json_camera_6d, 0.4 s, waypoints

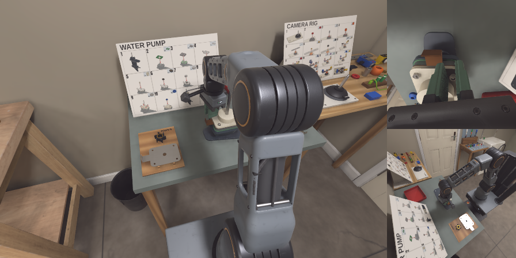R 67 -65 710, 0 66 75, -45 -67 59, 15. Base. Head -14 49. Camera 590, 0 -66 -75
{"arm": {"position": [0.067, -0.065, 0.710], "rotation": [-0.894, 0.336, -0.295, -0.447, -0.670, 0.592], "gripper": 0.015}, "base": [0.000, 0.000, 0.000], "head": [-0.249, 0.848]}

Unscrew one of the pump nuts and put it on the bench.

{"arm": {"position": [0.067, -0.075, 0.719], "rotation": [-0.869, -0.371, 0.329, 0.496, -0.651, 0.575], "gripper": 0.015}, "base": [0.000, 0.000, 0.000], "head": [-0.249, 0.848]}
